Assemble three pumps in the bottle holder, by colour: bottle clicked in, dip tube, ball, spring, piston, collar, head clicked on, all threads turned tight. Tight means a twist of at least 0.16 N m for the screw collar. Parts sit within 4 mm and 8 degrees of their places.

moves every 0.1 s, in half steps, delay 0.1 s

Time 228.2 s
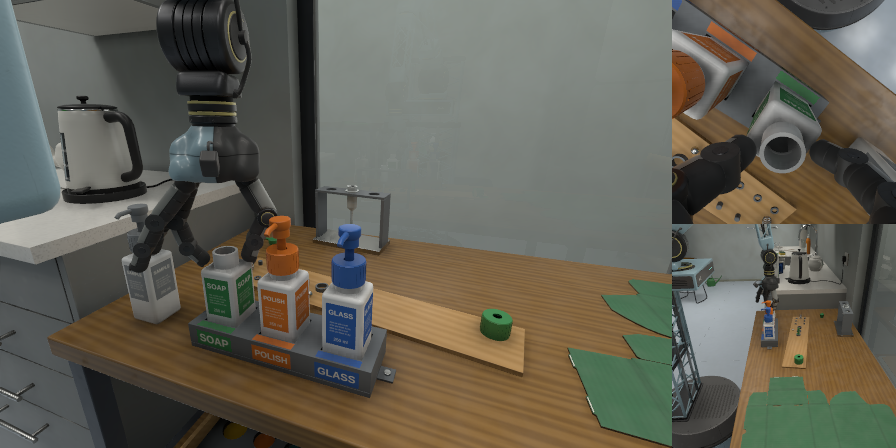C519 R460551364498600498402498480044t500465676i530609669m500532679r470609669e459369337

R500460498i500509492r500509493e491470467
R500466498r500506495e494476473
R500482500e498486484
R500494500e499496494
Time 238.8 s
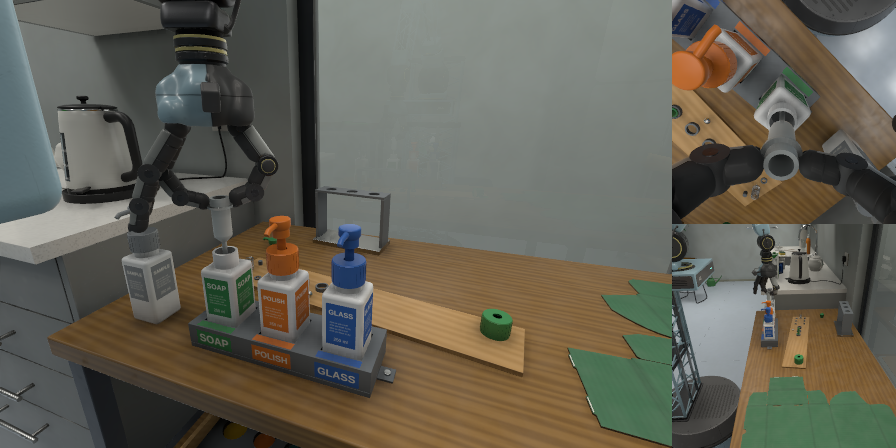C519 R460534363499600500406500466025t500473658i530594677m500521661r470599675e458357321

R500508498
R500500500
hold
hold
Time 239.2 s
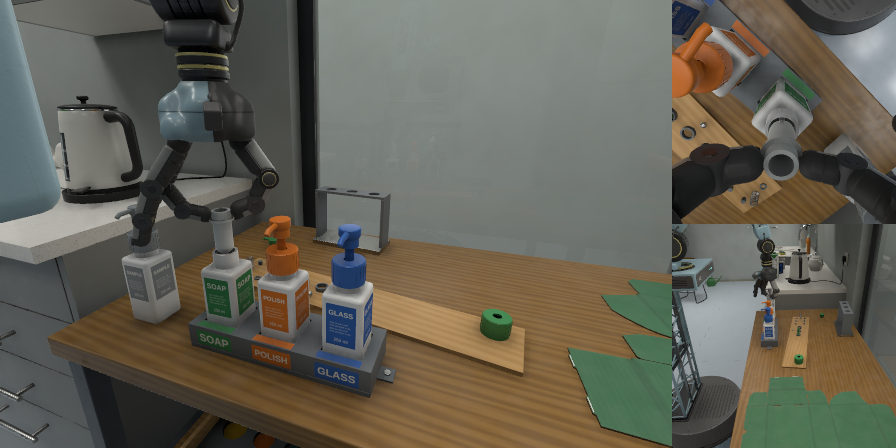C519 R460538363499600501406500466025t500473658i530594677m500521661r470599675e458359324

hold
R500504498
R502508498
hold
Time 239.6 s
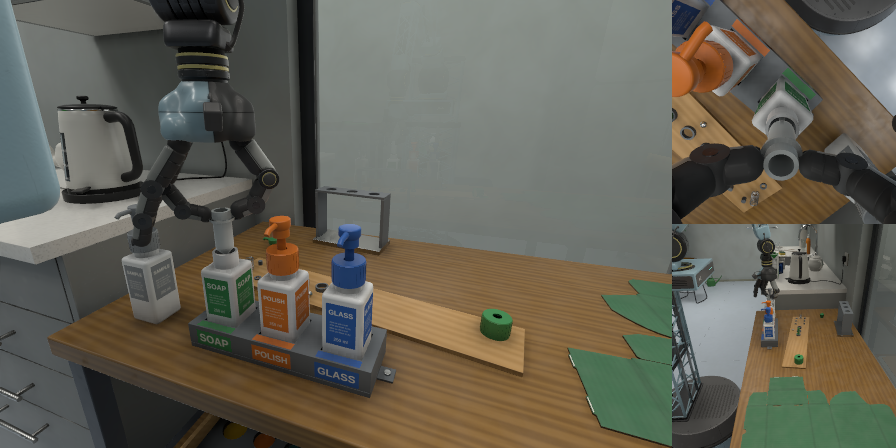C519 R460538363499600501406500466025t500473658i530594677m500521661r470599675e458359325

R500502498
R498502498
hold
R500504502
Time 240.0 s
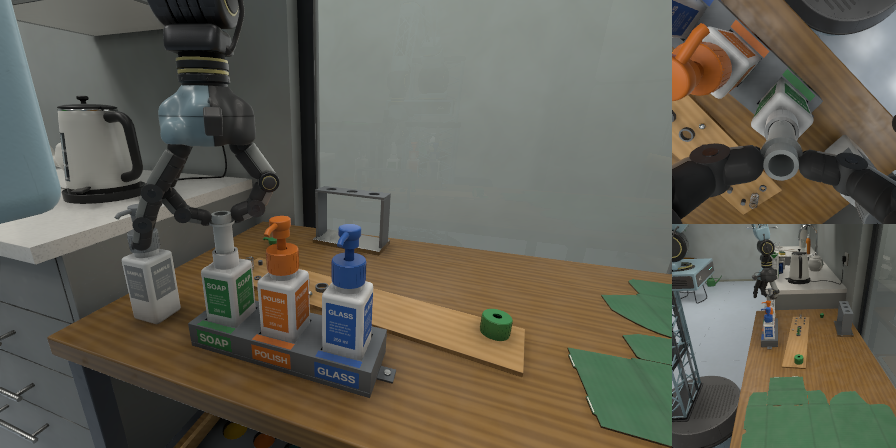C519 R460539362499600501406500466025t500473658i530594677m500521661r470599675e458360325

R500506502
R500516500
R500526500
R500532500
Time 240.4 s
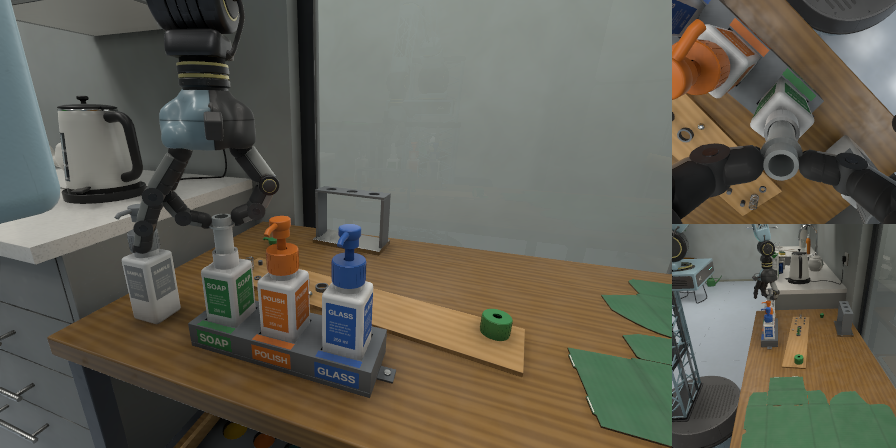C519 R460541363499600501406500466025t500473658i530594677m500521661r470599675e458361327

R500532500
R500530500
R500528500
R502518500
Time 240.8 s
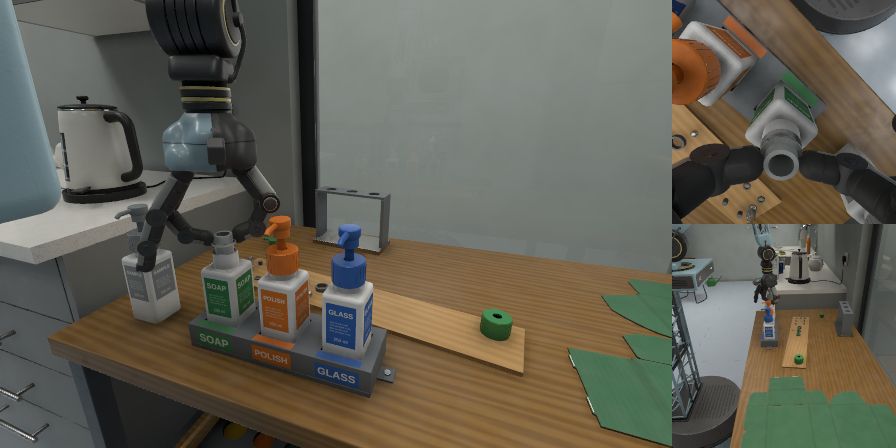C519 R460547363499600501406500466025t500473658i530594677m500521661r470599675e459366333

hold
R500500500
hold
Rt500505498m500492496
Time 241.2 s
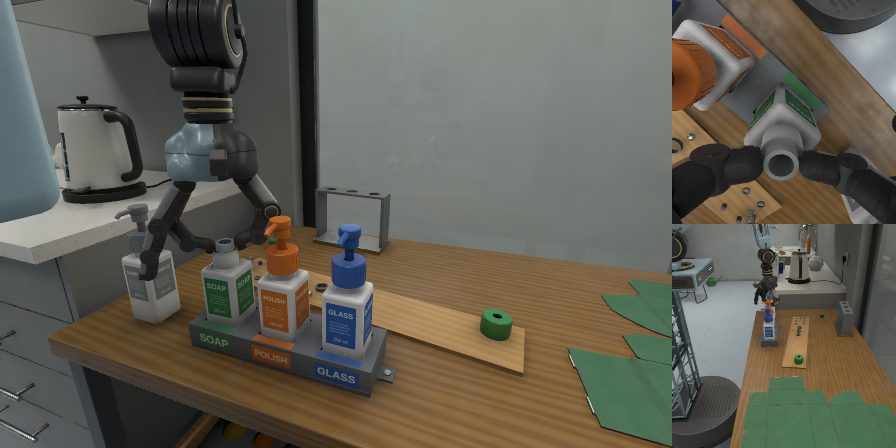C519 R460549363499600501406500466025t500473658i530594677m500521660r470599675e459367335

R500502500t500502499m500497499
Rt500499500m500501500
hold
Rt500498500m500501500
Rm500502500
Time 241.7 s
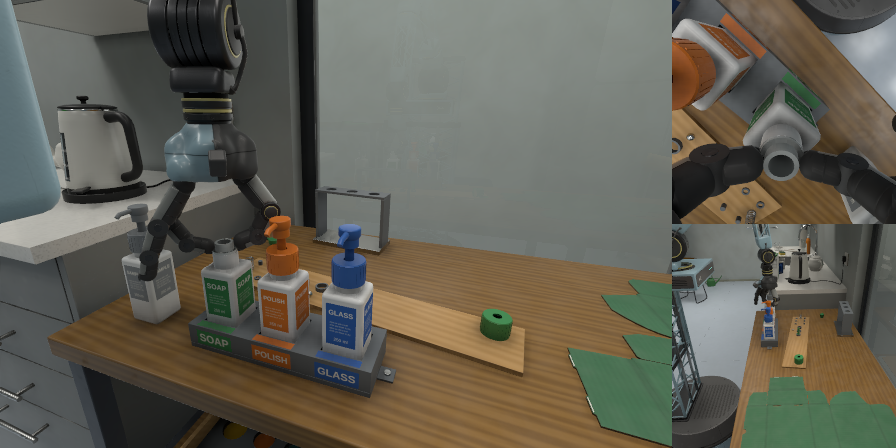C519 R460550363499600501406500466026t500473658i530594677m500522660r470599675e459368335

Rt500496500m500504500
Rt500493500i500510495m500509500r500509495
R500496500t500493500i500517491m500507500r500515491
R502472502t500498500i500521487m500503500r500519487
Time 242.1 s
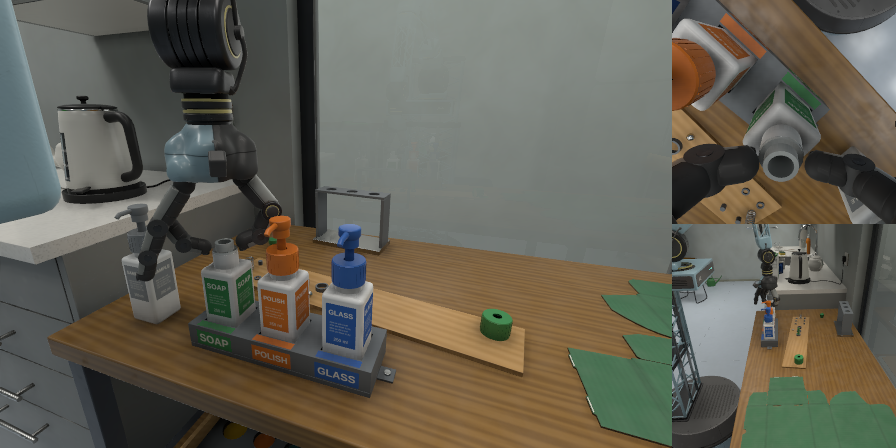C519 R460550363499600501406500466036t500468658i530600674m500527660r470603673e459368335

R509450507500502500500t500502500i500518487r500516488
R536456529500518500500i500512490r500511491e508476471
R566484558500538500500i500508493r500507494
R585514577498550500500i500505496
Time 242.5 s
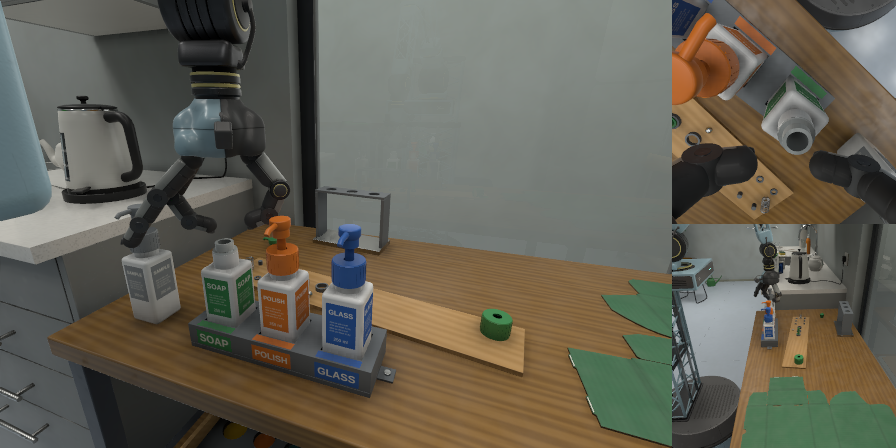C519 R467542369500600501402500479037t500469658i530621659m500529660r470623659e461364330

R587536577498554500500
R573562563500554500500
R560584552500552500500
R546596542500548500500
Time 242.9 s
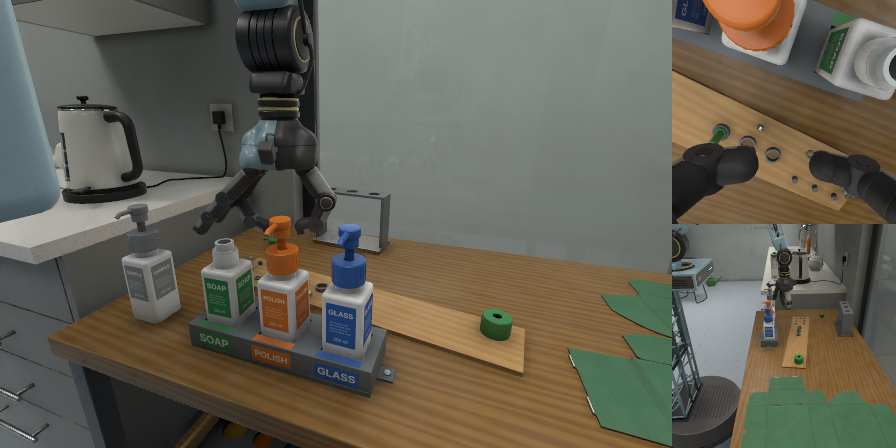C519 R481551381499600500401499513037t500469658i530625657m500529660r470624657e467372339

R537594533502544498500
R527576523502534498500
R518552516502522498500
R509526509502510500500e502524516
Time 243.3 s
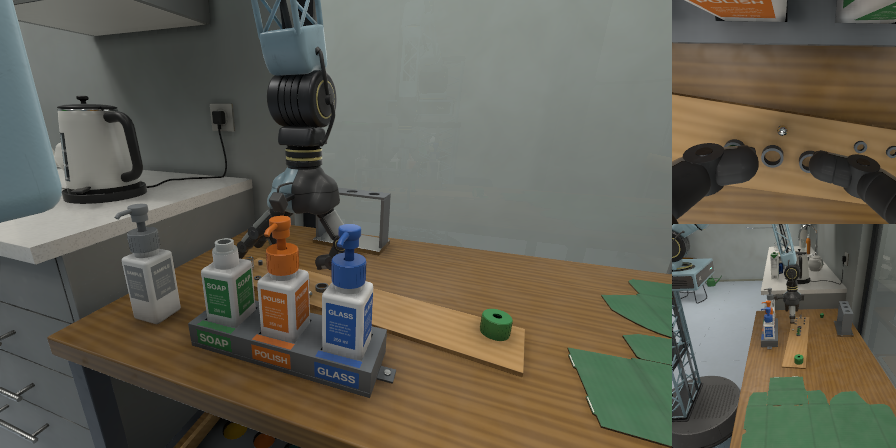C519 R488569388500600499408500540037t500469658i530625657m500529660r470624657e472389352

hold
hold
hold
hold
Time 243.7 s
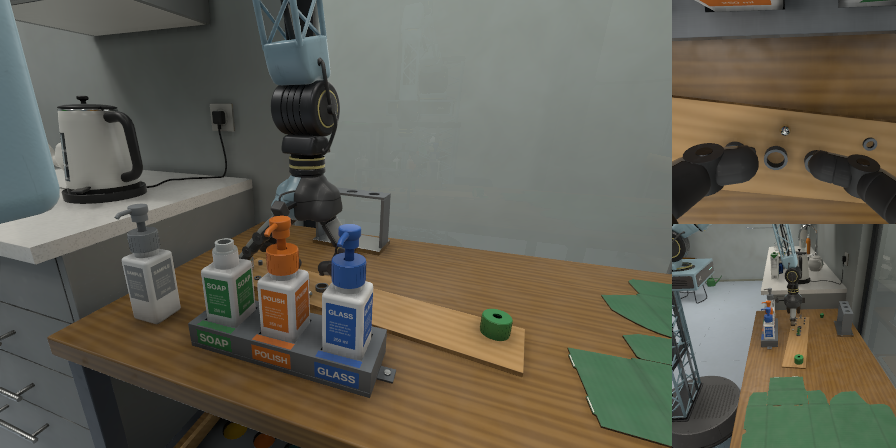C519 R489571388500600500409500542037t500469658i530625657m500529660r470624657e472392354

R498520500t500501500m500498500
R496542501t500505500m500495500
R498552500m500495500
R500548500m500495500
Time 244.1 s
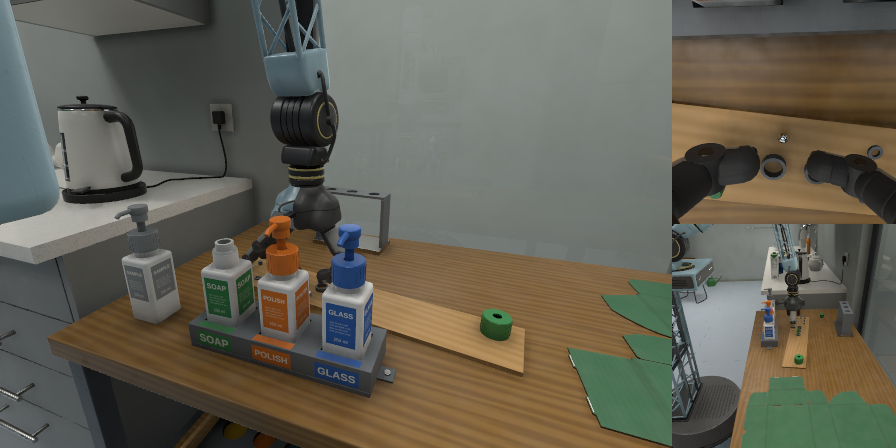C519 R488576388500600500409500542031t500471658i530625657m500526660r470624657e473395356

R500536498t500503500m500496500
R500524500t500503500
R500512500t500503500
Rt500500499i500499501m500497499r500499501
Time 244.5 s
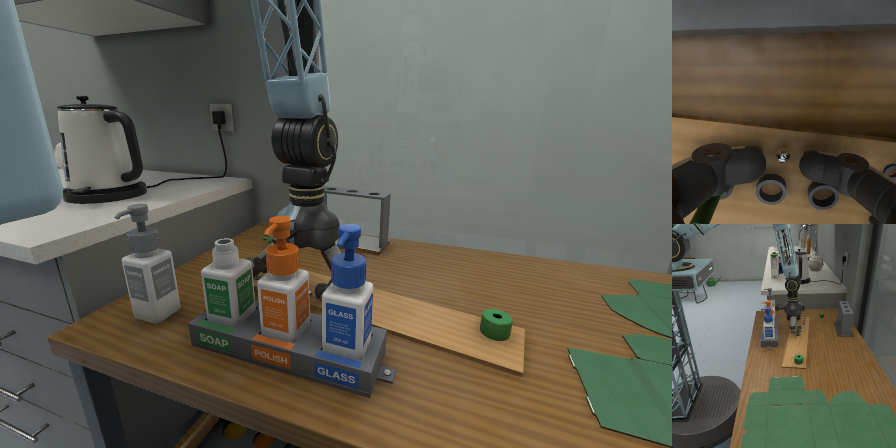C519 R488583388500600500409500542023t500475658i530625657m500521660r470624657e475402359

Rt500500499i500501500m500499500r500501499
Rt500500499i500500499m500498499
Rt500501500m500501500r500501499
Ri500501499
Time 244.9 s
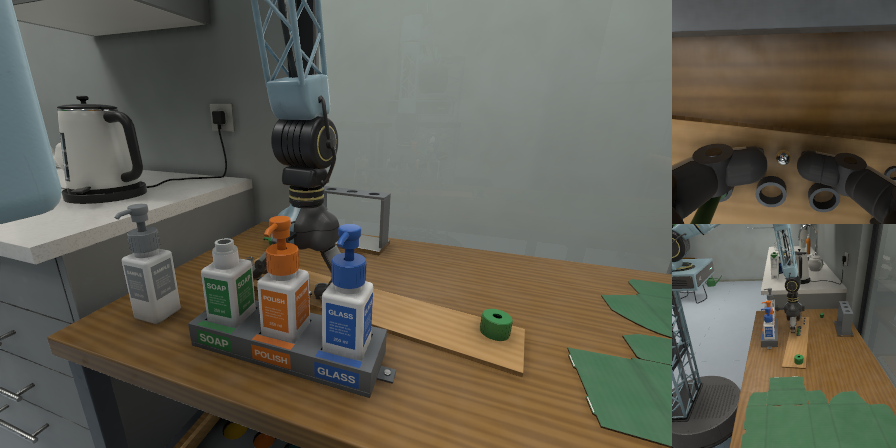C519 R488583388500600500409500542021t500476657i530623658m500520660r470625657e475402360

Ri500505496
Ri500505496
Rt500502500i500502498m500499500
Rt500505500m500496500
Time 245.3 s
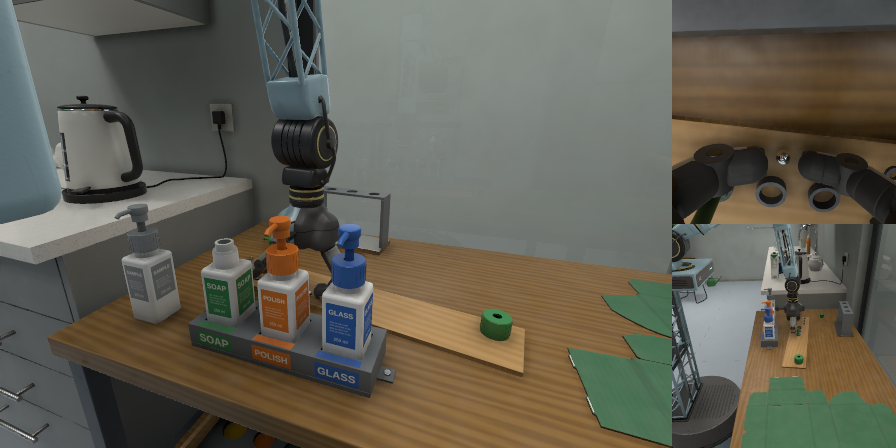C519 R488583388500600500409500542021t500476657i530625657m500521660r470625657e475402360

R498502502
Rt500504500m500496500
Rt500503500m500496500
Rt500503500m500496500
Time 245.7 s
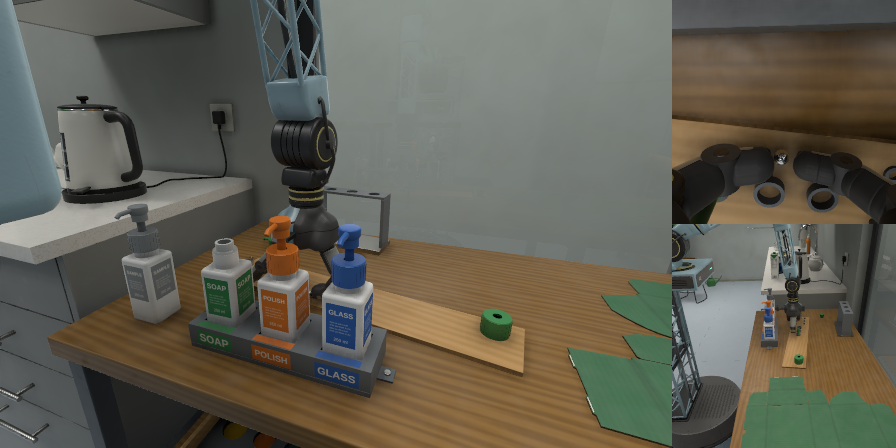C519 R488584389500600500409500542011t500481658i530622659m500516660r470625657e475403360

Rt500503500m500496500
Rt500504500m500496500
Rt500504500m500496500
Rt500500499m500499500
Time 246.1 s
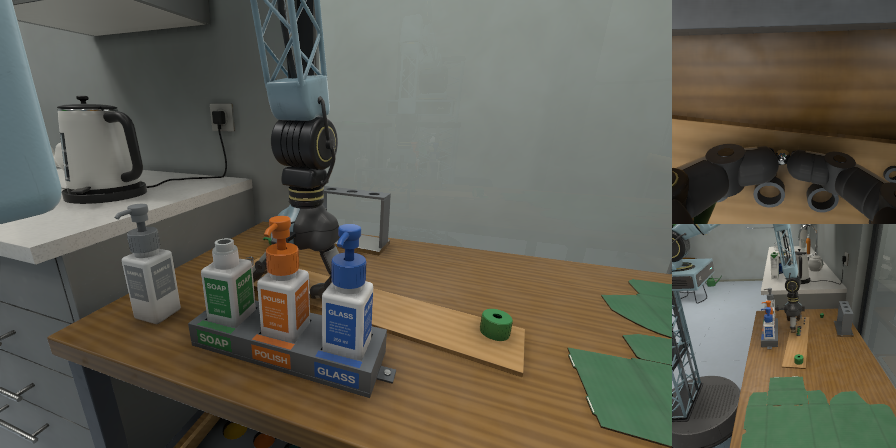C519 R488584389500600500409500542005t500484658i530622659m500513660r470625657e475403360

Rt500501498i500499500m500496497r500496504
Ri500495504r500493506
R500498500t500503499i500494505m500495498r500493506
R500488500i500496503r500492506
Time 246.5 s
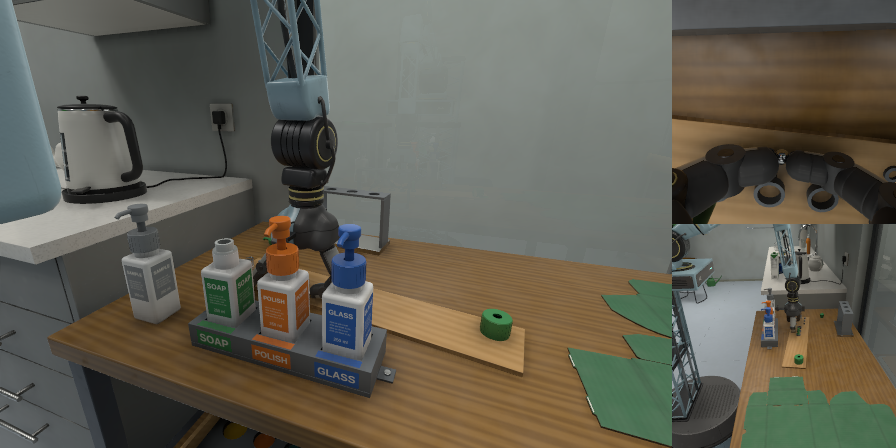C519 R488584389500600500409500542005t500484657i530616664m500512659r470620661e475403360

R500474498500502500500i500497502r500492506
R495448495500504500500r500492506
R488422489500508500500r500492505
R484396484500512500500
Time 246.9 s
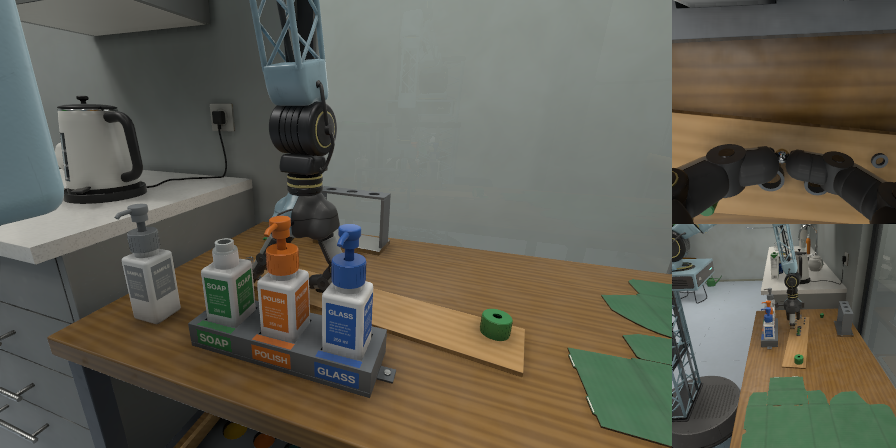C519 R487574388500600500411500545004t500484658i530608670m500512660r470610669e472394355

R479382479500516500500i500503498r500495503e445402439
R477376479500518500500r500495503
R475376477498518500500
R468384470498518500500
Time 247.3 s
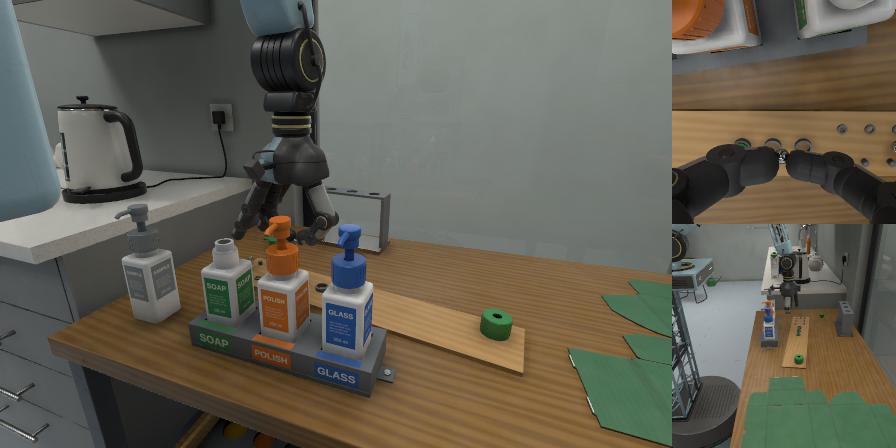C519 R483549383500600501417499555004t500484658i530610669m500512660r470603672e461373341

R456398460498518500500
R433440440498520500500r500498501
R417484426498518500500
R419522426498516500500e452492488
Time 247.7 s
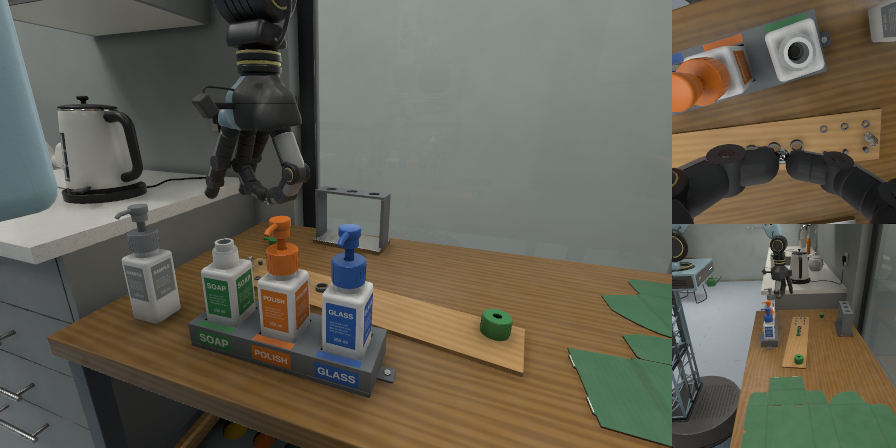C519 R472535374500600501424499565004t500484658i530611669m500512660r470602673e453362329

R435538440498514500500e467508509
R460544461
R481540482498504500500
R495524495
